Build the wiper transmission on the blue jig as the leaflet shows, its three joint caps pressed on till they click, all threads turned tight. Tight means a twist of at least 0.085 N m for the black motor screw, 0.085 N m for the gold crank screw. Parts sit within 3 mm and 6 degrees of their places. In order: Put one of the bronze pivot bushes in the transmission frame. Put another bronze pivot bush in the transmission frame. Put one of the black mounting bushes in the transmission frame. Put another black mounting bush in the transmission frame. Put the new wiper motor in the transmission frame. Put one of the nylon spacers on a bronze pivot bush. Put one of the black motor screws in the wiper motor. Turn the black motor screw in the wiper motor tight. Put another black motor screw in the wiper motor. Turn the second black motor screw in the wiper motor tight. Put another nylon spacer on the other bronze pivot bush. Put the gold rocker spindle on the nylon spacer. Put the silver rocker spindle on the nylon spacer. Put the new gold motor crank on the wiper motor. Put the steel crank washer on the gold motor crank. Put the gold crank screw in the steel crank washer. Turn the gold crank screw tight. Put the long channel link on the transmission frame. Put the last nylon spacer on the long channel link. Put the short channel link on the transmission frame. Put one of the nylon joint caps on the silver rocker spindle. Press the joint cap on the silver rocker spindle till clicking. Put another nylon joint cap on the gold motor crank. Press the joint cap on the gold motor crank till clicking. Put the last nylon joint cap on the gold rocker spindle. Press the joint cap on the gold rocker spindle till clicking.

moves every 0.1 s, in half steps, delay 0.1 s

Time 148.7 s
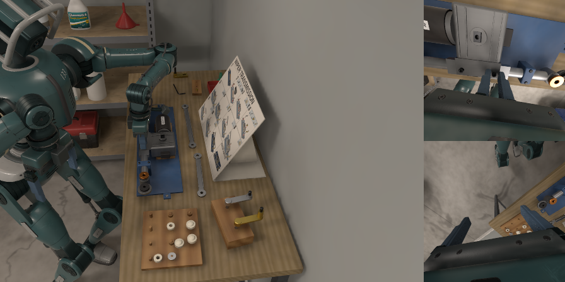C540 R410668408500600500537500593110e355642366 L448713494500600499517500401017e462661568

L500500500500386500500
L500500500500388500500e501496503
L500500500500388500500
L500500500500386500500
L500500500500386500500
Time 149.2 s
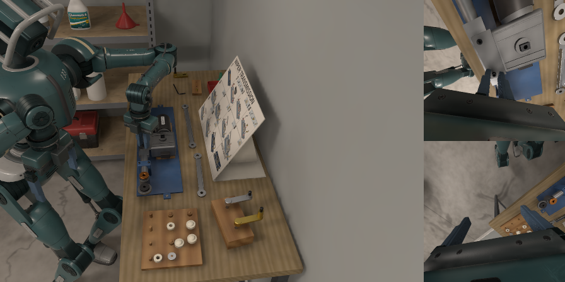C540 R410668408500600500537500593110e355642366 L448713495500600500594500467017e462661568

L500500500500386500500
L500500500500386500500e501496503
L500500500500386500500
L500500500500386500500
L500500500499386502500
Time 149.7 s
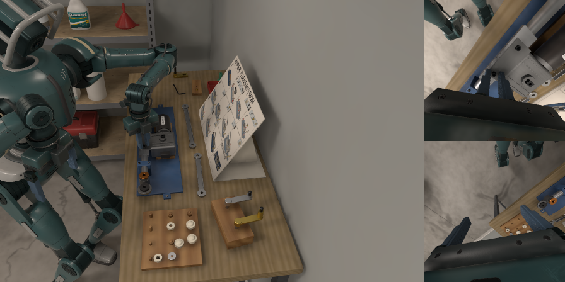C540 R410668408500600500537500593110e355642366 L448713495500600500575500567017e462662568

L500500500499386502500
L500500500500386500500e501498503
L500500500500386500500
L500500500500386500500
L500500500500386500500
